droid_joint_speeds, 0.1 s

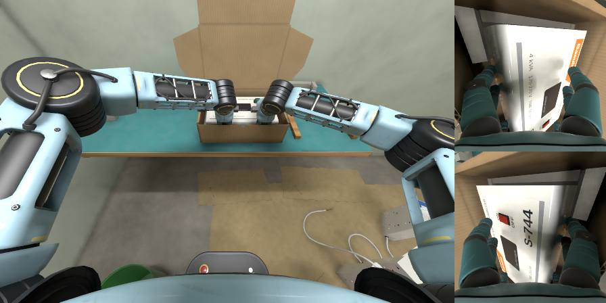R joints 88 36 -91 93 54 -69 -116, 634 -133 83, 62 0 -79, -79 -1 -62, 112, tips 19 -66 131, 19 63 132, -19 63 132, -19 -66 131. L joints 107 9 -117 79 73 -58 -100, 632 14 83, 61 0 -80, 80 1 61, 111, tips 18 66 131, 19 -61 133, -19 -62 133, -19 66 131. Torso joints 551. Base. Head 0 51. Camera 129 2 485, 62 0 -78, 0 -100 0

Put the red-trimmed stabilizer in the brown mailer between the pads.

[0.00, 0.00, 0.00, 0.00, 0.00, 0.00, 0.00, 0.00, 0.000, 0.000, 0.000, 0.000, 0.012, -0.010, 0.000, 0.010, -0.006, 0.000, 0.000, 0.000, 0.00, 0.00, 0.00, 0.00, 0.00, 0.00, 0.00, 0.03, 0.000, 0.000, 0.000, 0.000, 0.000, 0.000, 0.000, -0.016, -0.006, 0.000, 0.000, 0.000, 0.000, 0.000, 0.000, 0.00, 0.00, 0.00]
